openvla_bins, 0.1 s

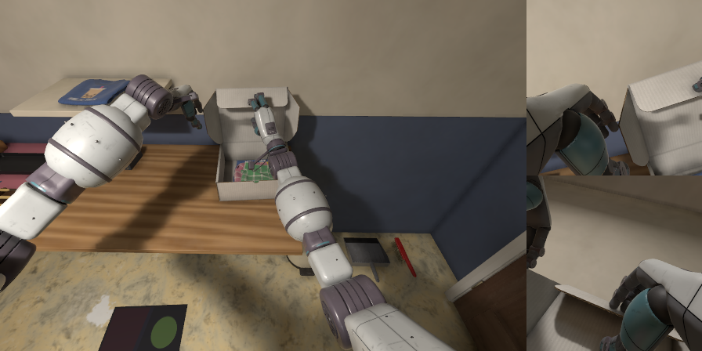R -36 -238 885, -35 -52 78, -3 -83 -56, 50, tips 21 23 153, 30 90 154, 6 97 155. L -232 -207 837, 22 42 88, 17 87 -46, 51, tips 22 -22 153, 30 -94 154, 6 -94 154. Base. Head 0 43. Camera 1504, 0 -73 -68

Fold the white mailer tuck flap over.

128 129 129 128 128 128 102 128 128 128 128 128 128 128 128 128 128 128 128 128 128 128 109 128 128 128 128 128 128 128 128 128 128 128 128 128 128
